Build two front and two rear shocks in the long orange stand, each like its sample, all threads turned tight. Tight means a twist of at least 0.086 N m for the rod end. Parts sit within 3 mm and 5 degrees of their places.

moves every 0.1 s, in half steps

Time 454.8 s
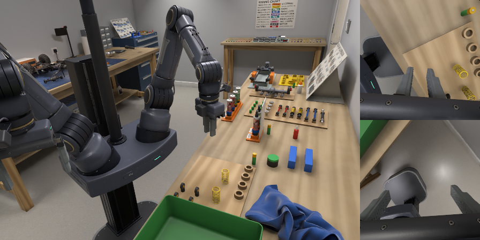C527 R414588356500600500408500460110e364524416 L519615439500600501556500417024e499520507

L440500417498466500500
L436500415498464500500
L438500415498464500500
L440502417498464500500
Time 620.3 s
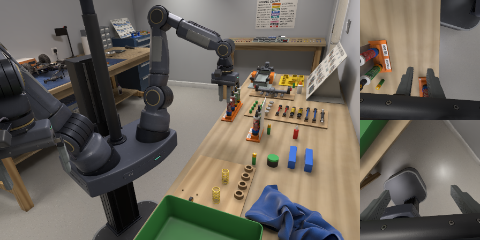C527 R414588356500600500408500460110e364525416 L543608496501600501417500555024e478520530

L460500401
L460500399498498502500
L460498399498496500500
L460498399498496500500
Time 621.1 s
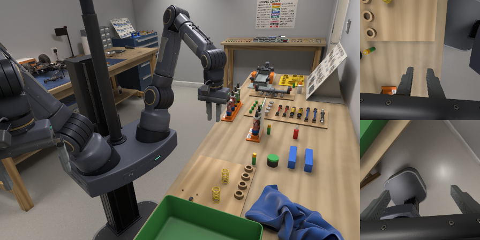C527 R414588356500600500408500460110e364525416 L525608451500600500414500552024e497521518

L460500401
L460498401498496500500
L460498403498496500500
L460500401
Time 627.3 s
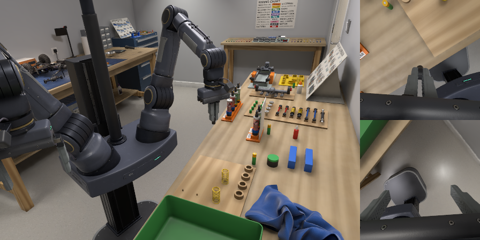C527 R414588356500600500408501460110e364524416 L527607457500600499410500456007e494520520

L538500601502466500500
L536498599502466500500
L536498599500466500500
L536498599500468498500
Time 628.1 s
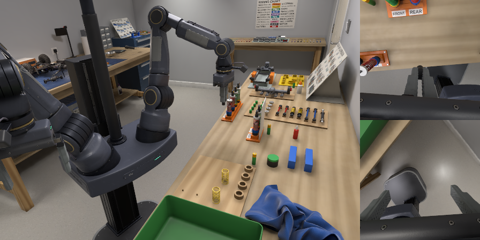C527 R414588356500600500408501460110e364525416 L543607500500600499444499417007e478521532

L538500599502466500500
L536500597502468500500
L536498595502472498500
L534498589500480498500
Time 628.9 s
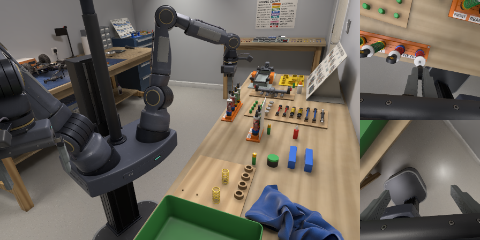C527 R414588356500600500408501460110e364525416 L556607532500600500468500405007e483520527

L500498504
hold
hold
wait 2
L498500498
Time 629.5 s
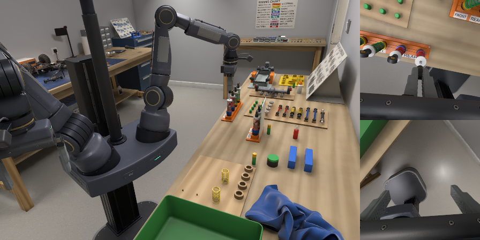C527 R414588356500600500408500460110e364525416 L556607532500600500468500405007e483520527

hold
L498500498
hold
hold
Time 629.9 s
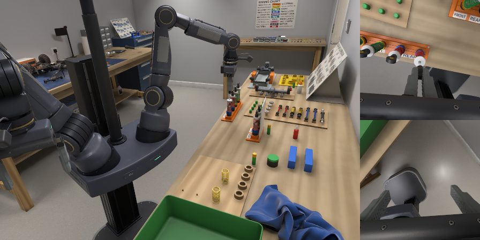C527 R414588356500600500408500460110e364525416 L556607532500600500468500405007e483520527

L498514502
L498528502
L498532502
L498528500
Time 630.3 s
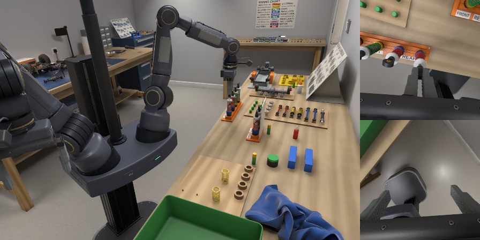C527 R414588356500600500408500460110e364525416 L556613532500600500468500405007e485520526

L500520500
L500516500
L498508502
hold
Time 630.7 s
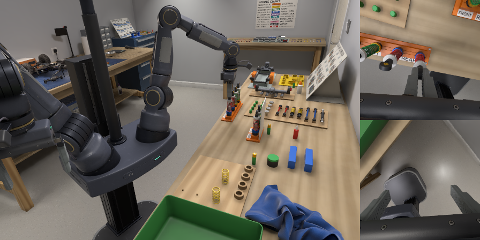C527 R414588356500600500408501460110e364524416 L556616532500600500468500405007e487520526

L498502502500498500500
hold
L498502500500506500500
L498502500500542500500
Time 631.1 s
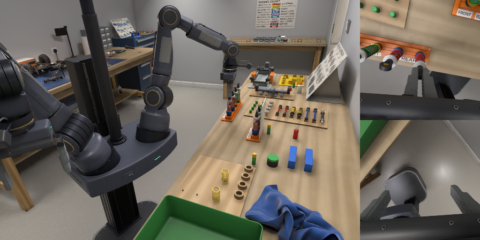C527 R414588356500600500408501460110e364524416 L556616532500600500462500407007e487520526

L500502500500578500500
L500502500500592500500
L500502500500598500500
L498502500500598500500
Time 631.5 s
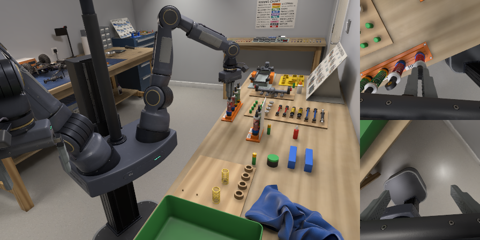C527 R414588356500600500408501460110e364525416 L556616532500600500412500452007e487520526

L498502500500600500500
L498502500500600500500
L500502500500596500500
L500500500500596500500
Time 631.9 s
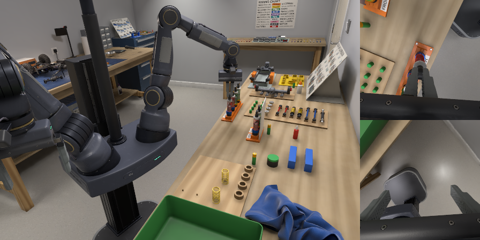C527 R414588356500600500408501460110e364525416 L556616532500600500403500524007e487520526

L498500500500590500500
L498500502500558500500
L498500502500520500500
hold
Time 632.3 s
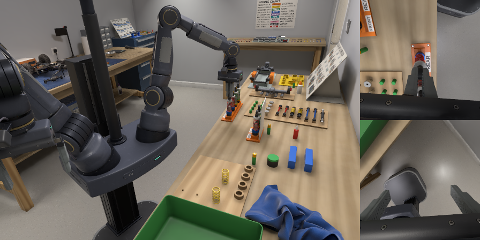C527 R414588356500600500408500460110e364525416 L556616532500600500417500556007e487520526

hold
L500500500500500500520
hold
hold
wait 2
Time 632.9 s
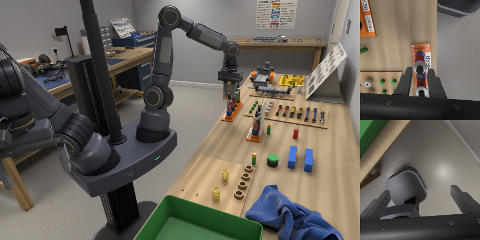C527 R414588356500600500408500460110e364525416 L556616532500600500417500556027e487520526

hold
L498500500500476500500
L498500500500436500500
L498498502500408500500
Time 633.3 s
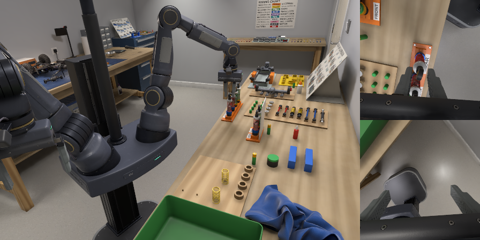C527 R414588356500600500408500460110e364525416 L556616532500600500404500527027e487520526

L500498502500400500500
L500498500500398500500
L498500500500398500500
L498498500500396500500
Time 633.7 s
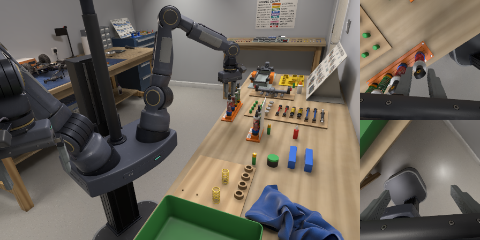C527 R414588356500600500408500460110e364525416 L556616532500600500413500451027e487520526

L500498500500396500500
L500498500500396500500
L498500502500396500500
L498500502500398500500
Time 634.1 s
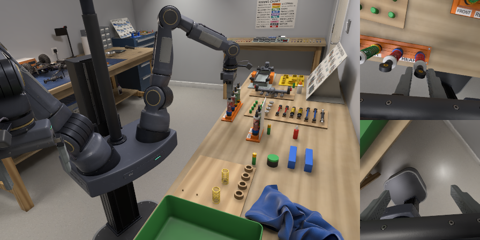C527 R414588356500600500408500460110e364525416 L556616532500600500473500404027e487520526

L500498500500398500500
L500498500500398500500
L498498500500396500500
L498498500500398498500
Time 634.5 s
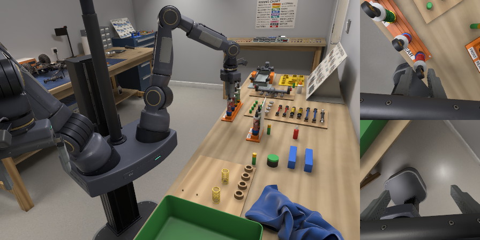C527 R414588356500600500408500460110e364525416 L556616532500600500549500413027e487520526

L498498500500396498500
L500500502500420500500
L500500502500464500500
hold
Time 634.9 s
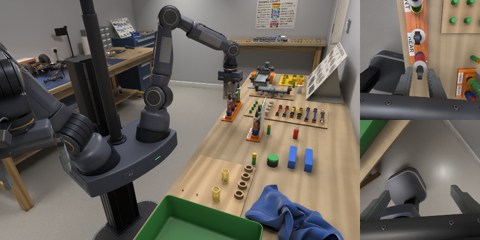C527 R414588356500600500408500460110e364525416 L556616532500600500583500444027e487520526

hold
L498500500498500500473
hold
hold
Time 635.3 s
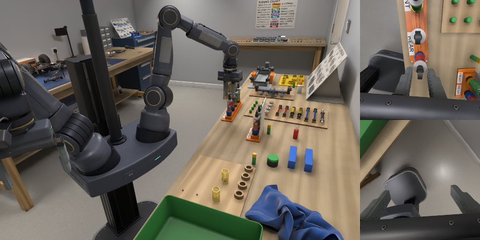C527 R414588356500600500408500460110e364525416 L556616532500600500583499444026e487520526

hold
hold
hold
hold
hold
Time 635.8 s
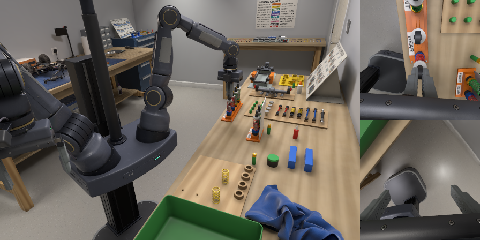C527 R414588356500600500408500460110e364525416 L556616532500600500583499444007e487520526

L498498500500524500500
L498498500500566500500
L500498502500594500500
L500498502500600500500
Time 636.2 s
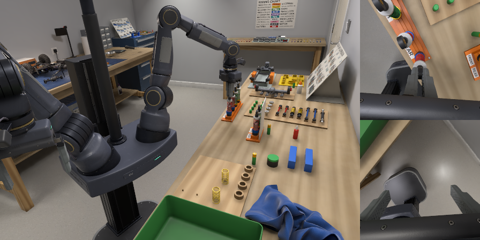C527 R414588356500600500408500460110e364525416 L556616532500600499544499410007e487520526

L498498500502602500500
L498500500502604500500
L498500500500604500500
L500498500500602500500
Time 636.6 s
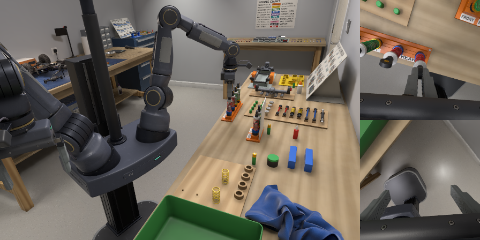C527 R414588356500600500408500460110e364524416 L556616532500600500467500406007e487520526

L500498500500602500500
L498500502500602500500
L498500502500602500500
L498498500500602500500
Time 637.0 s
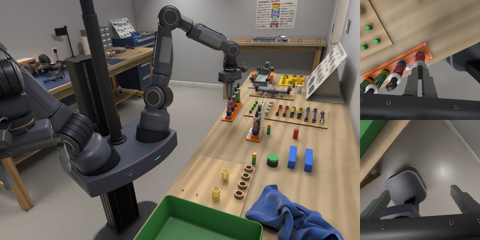C527 R414588356500600500408500460110e364525416 L556616532500600500410500456007e487520526

L500498500500602500500
L498500500500604500500
L498500500500602500500
L498500500500604500500
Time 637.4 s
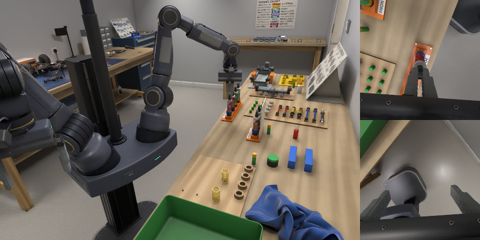C527 R414588356500600500408500460110e364524416 L556616532500600500406500533007e487520526

L498500500500578500500
L498500500500536500500
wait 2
L500500502500500500520
hold
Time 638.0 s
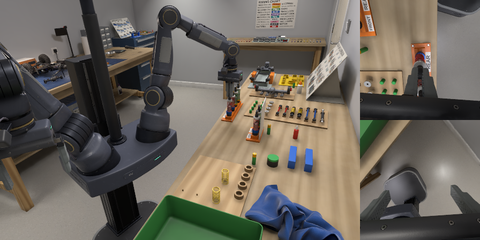C527 R414588356500600500408500460110e364525416 L556616532500600500417500556007e487520526

hold
hold
hold
L498498500
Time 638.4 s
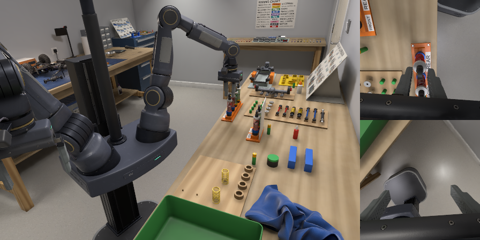C527 R414588356500600500408500460110e364525416 L556616532500600500417500556027e487520526

L498498500500494500500
L498498500500458500500
L500500500500418500500
L500500500500398500500
